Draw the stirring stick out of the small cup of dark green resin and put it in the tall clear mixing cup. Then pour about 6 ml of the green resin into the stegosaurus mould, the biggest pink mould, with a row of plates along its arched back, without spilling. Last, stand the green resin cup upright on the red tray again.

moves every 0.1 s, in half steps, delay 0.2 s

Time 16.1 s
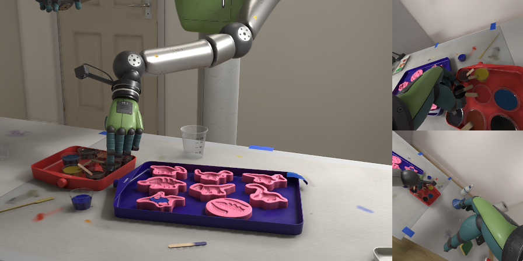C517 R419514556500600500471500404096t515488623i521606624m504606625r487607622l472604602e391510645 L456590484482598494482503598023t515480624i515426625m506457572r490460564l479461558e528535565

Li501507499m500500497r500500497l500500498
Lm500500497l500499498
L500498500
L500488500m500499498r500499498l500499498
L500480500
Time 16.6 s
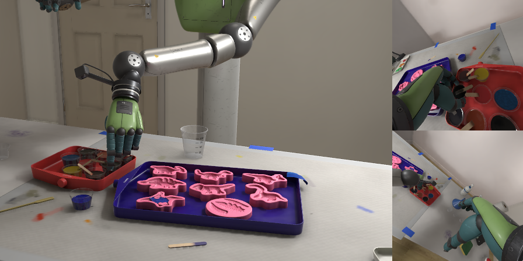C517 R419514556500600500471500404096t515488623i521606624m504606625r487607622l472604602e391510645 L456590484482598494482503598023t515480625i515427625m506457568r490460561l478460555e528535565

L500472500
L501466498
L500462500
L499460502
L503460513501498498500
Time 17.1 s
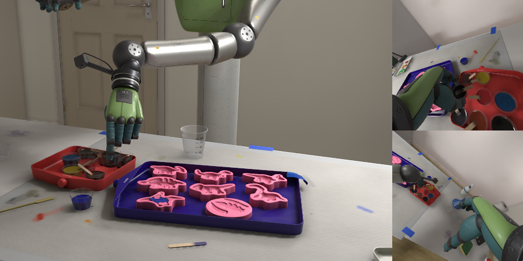C517 R419514556500600500471500404096t515488623i521606624m504606625r487607622l472604602e391510645 L456582484482598493482503598024t515480625i515427625m506456567r490459559l478460554e529534564

L508462525501496498500
L515478545500492500500e531528507
L518492561500488500500
L519500569500488500500
L522500569500488500500
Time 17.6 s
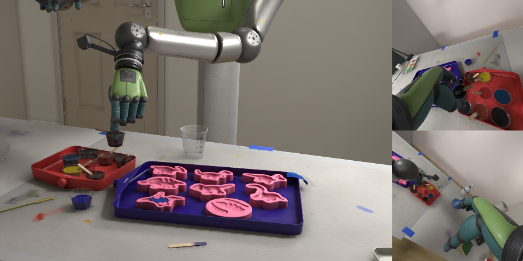C517 R419514556500600500471500404096t515488623i521606624m504606625r487607622l472604602e391510645 L459574493483598493476503597024t515480625i515427625m506456567r490459559l478460554e535540565

L522502569500488500500
L520502570501488498500
L520500570501488498500
L520500568500490500500e518528525
L520502568500490500500e518524525
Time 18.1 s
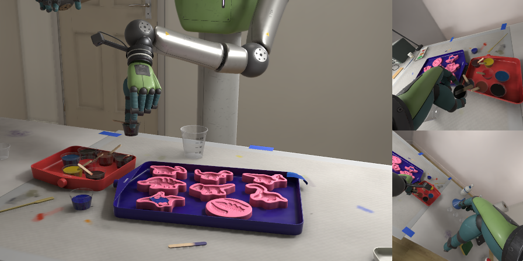C517 R419514556500600500471500404096t515488623i521606624m504606625r487607622l472604602e391510645 L465574512484598490465503594024t515480625i515427625m506456567r490459559l478460554e541550573

L520506565501488498500e514524527
L514518550503492500500
L509528530502494501500
L505536517
L501540508
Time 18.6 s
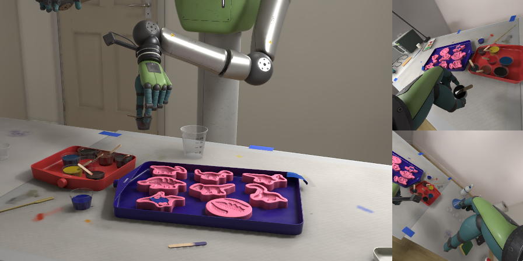C517 R419514556500600500471500404096t515488623i521606624m504606625r487607622l472604602e391510645 L470579527484598490457503590024t515480625i515427625m506456567r490459559l478460554e546557580

L500540503
L502538501
L500528500
L500522500
L500518500
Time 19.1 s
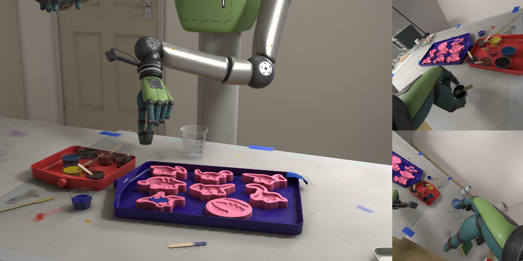C517 R419514556500600500471500404096t515488623i521606624m504606625r487607622l472604602e391510645 L470588528484598490457502590024t515480625i515427625m506456567r490459559l478460554e547559583

L500514500
L500508500
hold
hold
Lt500497500i500503500
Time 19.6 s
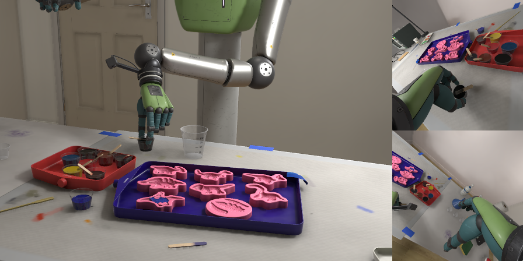C517 R419514556500600500471500404096t515488623i521606624m504606625r487607622l472604602e391510645 L470591528484598490457502590024t515480625i515427625m506456567r490459559l478460554e547559584

Lt500499500i500501500
Lt500501500i500499500
Lt500502500i500498500
Lt500502500i500498500
Lt500503500i500497500
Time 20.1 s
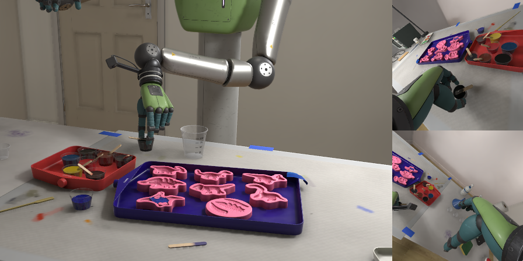C517 R419514556500600500471500404096t515488623i521606624m504606625r487607622l472604602e391510645 L470591528484598490457502590026t515481625i515426625m506456567r490459559l478460554e547560584

Lt500505500i500495500m500500503r500500502l500500502
Li500496500m500501505r500500503l501502503
Lm500500506r500500504l501502503
Lm500500504r500499503l501501503
Lm500500503r500500502
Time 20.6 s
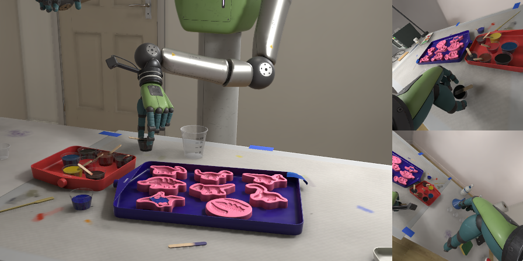C517 R419514556500600500471500404096t515488623i521606624m504606625r487607622l472604602e391510645 L470591528484598490457502590033t515486625i515421625m506457571r490459562l479461556e547560584

Lr500500502l500500502
hold
Lr500500502l500500501
hold
L500492500
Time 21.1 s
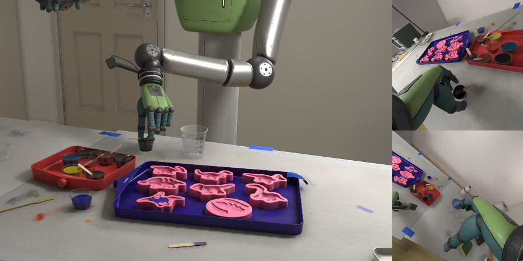C517 R419514556500600500471500404096t515488623i521606624m504606625r487607622l472604602e391510645 L470591528484598490457502590034t515487625i515420625m506457574r490459565l479461559e547560584

L500480500
L498466499
L500454500e494488482
L500452500
L500464500
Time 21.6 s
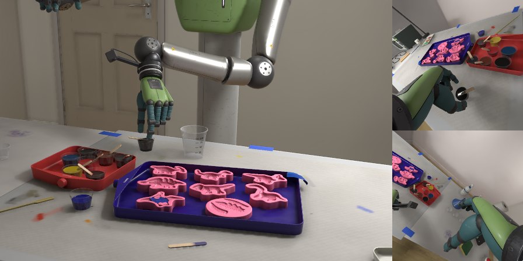C517 R419514556500600500471500404096t515488623i521606624m504606625r487607622l472604602e391510645 L470582528484598489457503590034t515487625i515420625m506457574r490459566l478461559e547558582

L500478500
L500492500
hold
hold
Li500498500m500500501
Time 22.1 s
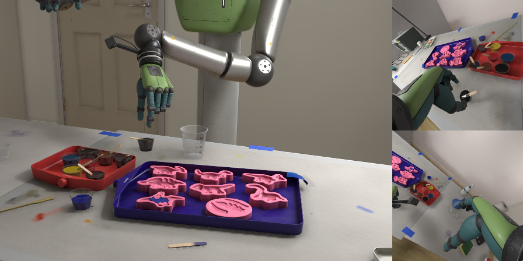C517 R419514556500600500471500404096t515488623i521606624m504606625r487607622l472604602e391510645 L470579528484598490457502590034t515487625i515420625m506457574r490459566l478461559e546557581

Lt500506501i502492501m500499512
Lt500515501i505486501m499490532
Lt501522499i505479499m499461546
Lt501519498i506485499m500441538
Li505490498m501455518
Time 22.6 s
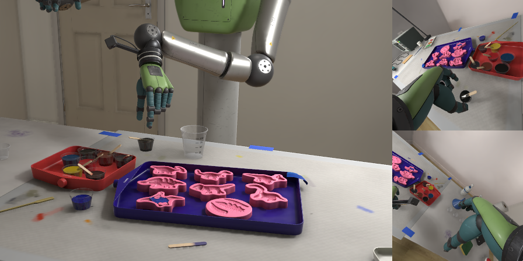C517 R419514556500600500471500404096t515488623i521606624m504606625r487607622l472604602e391510645 L470579528484598490457502590071t515504625i520402626m505436616r490459566l478461559e546557581

Li503495498m501474502
Lt500502499m501488499
hold
hold
hold
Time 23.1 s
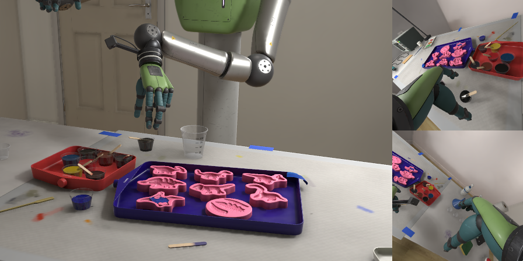C517 R419514556500600500471500404096t515488623i521606624m504606625r487607622l472604602e391510645 L470579528484598490457502590096t515512623i523398626m506394625r490459566l478461559e546557581

hold
L500500497503506497500t500490502i501501500m500505501
L498498496504516495500t500484502i501507500m500511501
L497498495505524494500t500483501i500508499m500513500
L497500495508530493500t499487500i500506499m500511500
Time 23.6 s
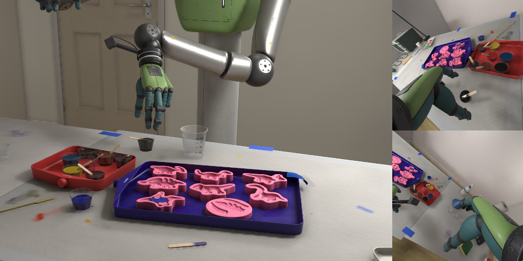C517 R419514556500600500471500404096t515488623i521606624m504606625r487607622l472604602e391510645 L470578527486599493464502593084t516501625i524404627m506401626r490459566l478461559e547557580

L495500493509534492500t499489500i500507499m500511500
L495498493509534492500t500487500i500511500m500512500
L495498493509534492500t500485500i500511500m500512500
L495498493508534493500i500512500m500512500
L497500495509534492500t500491500i500512500m500512500e514484476
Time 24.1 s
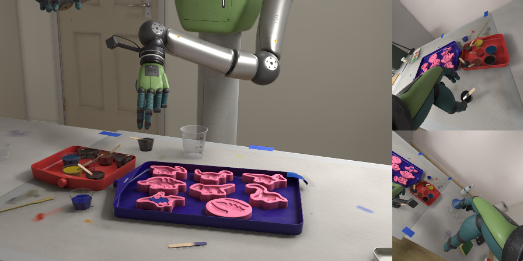C517 R419514556500600500471500404096t515488623i521606624m504606625r487607622l472604602e391510645 L469578526493600504495496600047t515481624i524418626m506419626r490459566l478461559e550554575

L497500495509534492500t500492500i500512500m500512500
L495498493508534493500t500493500i500513500m500512500
L495498493509534492500t500497499i500503499m500503499
L495498493509532492500t501485496i499508498m500508497r500500498l500499498
L495500493509532492500t500501500i500501500m500501500r500501500l500500501
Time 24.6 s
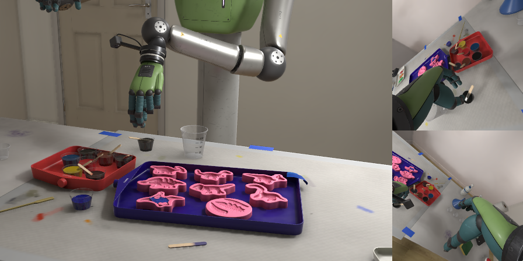C517 R419514556500600500471500404096t515488623i521606624m504606625r487607622l472604602e391510645 L468578525504599512527487595022t515471624i524434625m506434625r490459566l478461559e552550569

L495500493508534493500t501490497i499507499m500507498r500500499l501500499
L494500495508534493500t500506502i501498501m500499501r500500501l501500501
L494500495509534492500t500498500i500501500m500502500
L495498496509534492500t501489497i499505499m500505499r500500498l500499498
L495498496509534492500t500503501i500500501m500499501r500500501l500500501
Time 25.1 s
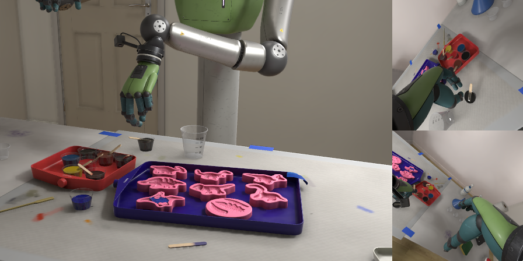C517 R419514556499600500471500404096t515488623i521606624m504606625r487607622l472604602e391510645 L467578524517597517555477581014t515466623i523437625m506438624r490459566l479461559e551545564

L495500496509532492500r500500501
L494500495508534493500l500500501
L494500495508534493500
L494498495509534492500
L494500498509532492500
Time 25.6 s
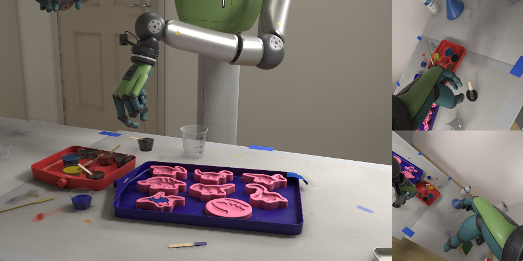C517 R419514556499600500471500404096t515488623i521606624m504606625r487607622l472604602e391510645 L466577523529594517573467560017t515469624i523437626m506437625r490459566l479460559e548540560

L495500496509532492500l500501501
L495500496509534492500
L495500496508534493500
L495502496508530493500
L497510497505520494500
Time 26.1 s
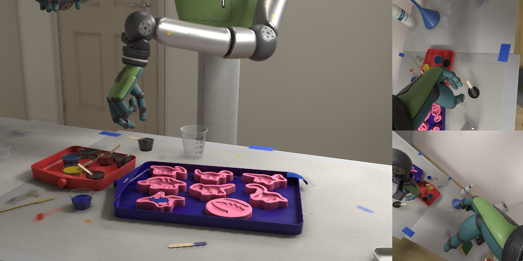C517 R419514556499600500471500404096t515488623i521606624m504606625r487607622l472604602e391510645 L465578521542590512586457528018t515469624i523437626m506437625r490459566l478461560e542534557

L497514500503510497500
L502512501
hold
hold
hold
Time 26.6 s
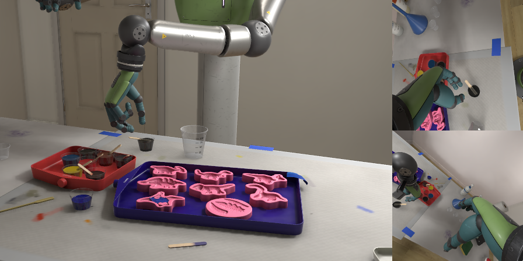C517 R419514556500600500471500404096t515488623i521606624m504606625r487607622l472604602e391510645 L465580521545589511586454521018t515469624i523437626m506437625r490459566l478461560e539532557

hold
hold
hold
L489502507500498500500
L479504516
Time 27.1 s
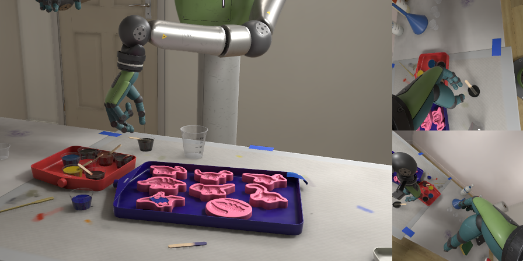C517 R419514556500600500471500404096t515488623i521606624m504606625r487607622l472604602e391510645 L465580521545589511586454521018t515469624i523437626m506437625r490459566l478461560e539532557

L475510521500498500500
L479516519500496500500
L488522511
L496528505
L503530503
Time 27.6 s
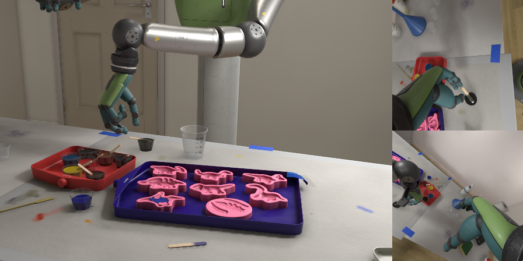C517 R419514556500600500471500404096t515488623i521606624m504606625r487607622l472604602e391510645 L460584526544589512586454523018t515469624i523437626m506437625r490459566l478461560e535534560

L507526501
L513520503
L517512504
L517504504
L515498504
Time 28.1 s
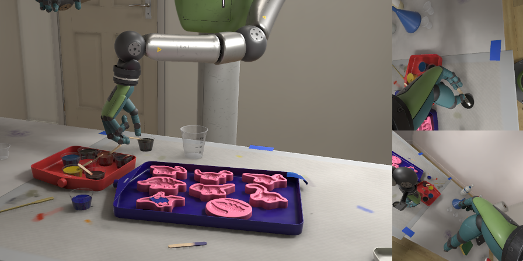C517 R419514556500600500471500404096t515488623i521606624m504606625r487607622l472604602e391510645 L463589526544589512586454523018t515469624i523437626m506437625r490459566l478461560e538537561

L510500503e515500494
hold
L500498500
hold
Lt500497500i500505499m500503500
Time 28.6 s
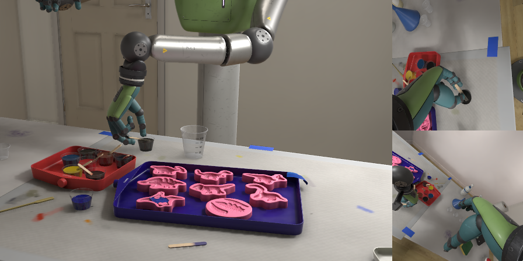C517 R419514556500600500471500404096t515488623i521606624m504606625r487607622l472604602e391510645 L465589527544589512586454523018t515469624i523437626m506437625r490459566l478461560e541537560

L500494500t500495500i500507499m500505500
L502488501m500505500
L503486500t500495500i500505500m500505500
L503490500t500496500i500504500m500505500
L502492501t500496500i500504500m500505500
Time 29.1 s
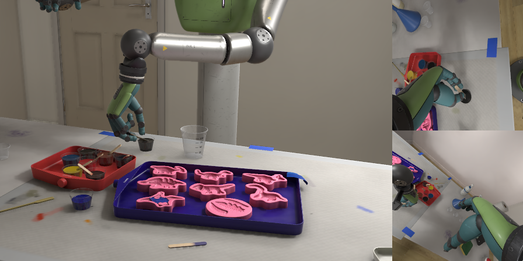C517 R419514556500600500471500404096t515488623i521606624m504606625r487607622l472604602e391510645 L465587527544589512586454523007t515464624i524444625m506442625r490459566l478461560e541537560

L502494501t500495500i500505500m500505500
L503492500t499495500m500504500
L503490500t500497499i500502499m500502499r500500499l501500499
L503486503t500492497i499504498m500505498r500500498l501499498
L503486503t500493498i499503499m500504498r500500497l501500497
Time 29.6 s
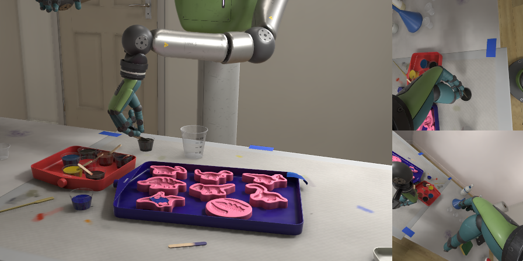C517 R419514556500600500471500404096t515488623i521606624m504606625r487607622l472604602e391510645 L466584527544589512586454523000t515459625i524449625m506449625r490459566l479461560e542537559

L502490501t500496499m500503499r500500497
Lt500496499r500500497l500500497
Lm499502499r500500497
Lr500499498
Ll500499499
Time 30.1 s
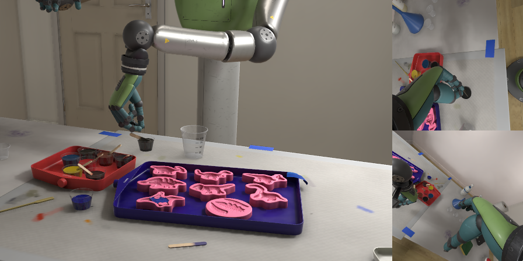C517 R419514556500600500471500404096t515488623i521606624m504606625r487607622l472604602e391510645 L466583528544589512586454523000t515458624i524449625m506449625r490460561l479461555e543536559

L498498499
L498486499
L500476500498496499500
L498478499493486499500
L496484499487474497500
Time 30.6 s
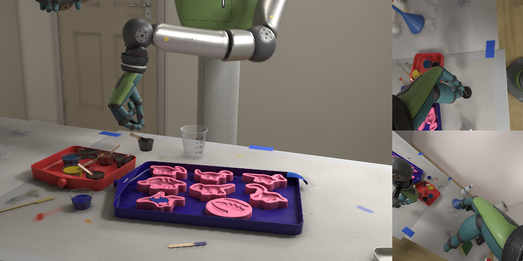C517 R419514556500600500471500404096t515488623i521606624m504606625r487607622l472604602e391510645 L466580527544589512585454525000t515458624i524449625m506450625r490459561l479460555e543536558

L496488499485468496500
L496490499485470496500
L496490499485470496500
L496490499485470496500
L496492499488478498500
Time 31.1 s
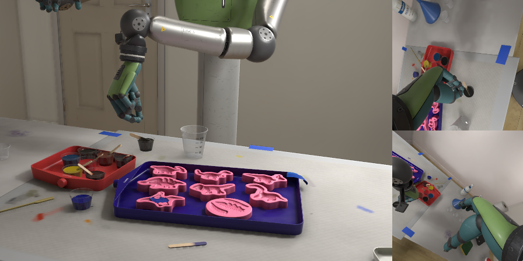C517 R419514556500600500471500404096t515488623i521606624m504606625r487607622l472604602e391510645 L465576527543589513573457552000t515458624i524449625m506450625r490459561l479460555e542536559

L497496500493486499500
L500498500496492499500
hold
hold
Li500502500
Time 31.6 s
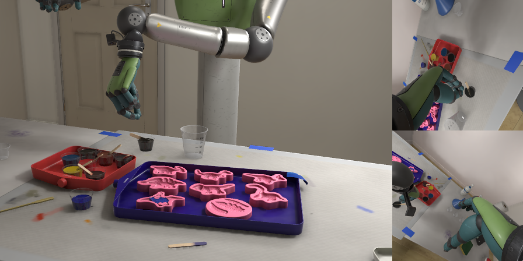C517 R419514556500600500471500404096t515488623i521606624m504606625r487607622l472604602e391510645 L464575527542590513565460564000t515458624i524449625m506450625r490459561l479460555e541536560

Lt500502501i501494502m500503498
Lt499519503i500476504m499511484r500500501
Lt499531503i495458501m498513465r500500502l500500502
Lt499539500i492454497m500506457r500501504
Lt501537496m501497469r500501504
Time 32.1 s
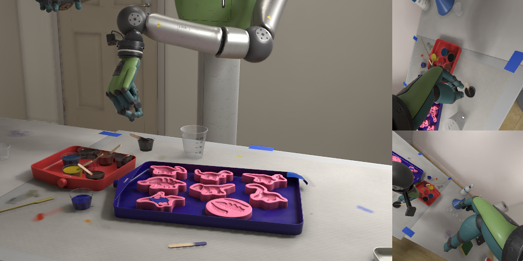C517 R419514556500600500471500404096t515488623i521606624m504606625r487607622l472604602e391510645 L464575527543590512566460564015t514474627i524428629m505461608r490459562l479460555e541536560

Lt501526495i495481495l500500502
hold
Lm500498497l500500502
hold
Ll501501501
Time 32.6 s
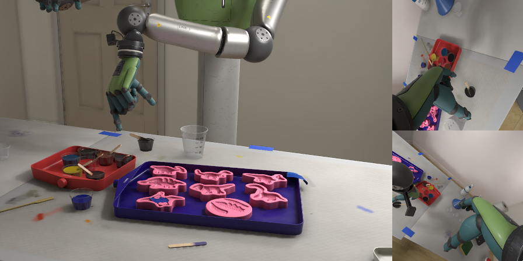C517 R419514556500600500471500404096t515488623i521606624m504606625r487607622l472604602e391510645 L464575527543590512566460564071t515511623i515395624m506458576r490460565l478460558e541536560

hold
Lt500496501i500501500
L500502500498496499500t500488502i500506502
L498502499494488498500t500483501i500511501
L497504500491482498500t500486500i500511500
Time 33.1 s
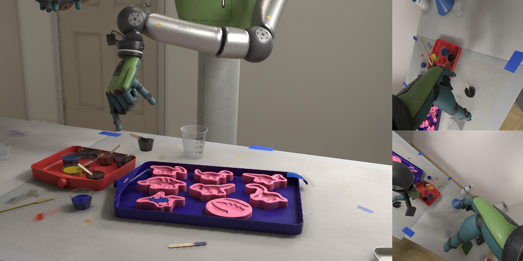C517 R419514556500600500471500404096t515488623i521606624m504606625r487607622l472604602e391510645 L464575527543590513565460565066t515508624i515398625m506456575r490460566l479461559e540536560

L499504502490480497500t500489500i500510500
L499506502490478497500t500489500i500510500
L497506500488478498500t500485500i500512500
L498504499488478498500t500487500i500511500
L498504499490478497500t500490500i500511500
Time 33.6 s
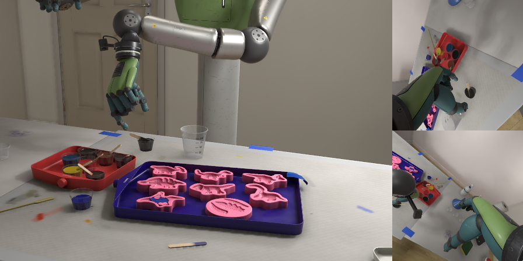C517 R419514556500600500471500404096t515488623i521606624m504606625r487607622l472604602e391510645 L464577527542590512550466580036t515486624i516416626m506456575r490460566l479461559e538537562

L497506500490478497500t500492500i499512500
L497504500490478497500t500492500i500512500
L500506500487478497500t500491500i500512500
L497504500488478498500t500497499i500505499m500500499
L497506500490478497500t500501500i500502500m501500500
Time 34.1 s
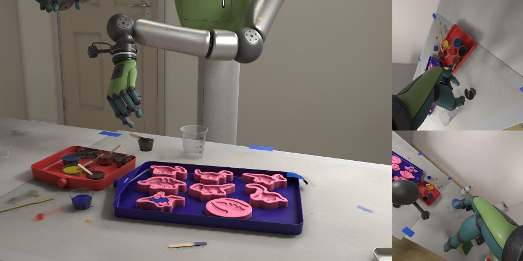C517 R419514556499600500471500404096t515488623i521606624m504606625r487607622l472604602e391510645 L463578527541590512531474592012t515472624i515433626m506456574r490460566l479461559e534538564

L498504499490478497500t500498500i500502500
L497504500490478497500t500497500i500505499m500500499
L497504500488478498500t500501500i500502500m499500500
L497506500487478497500t500501500i500501500
L500506500490478497500t500496499i500504499m500500499e482488501
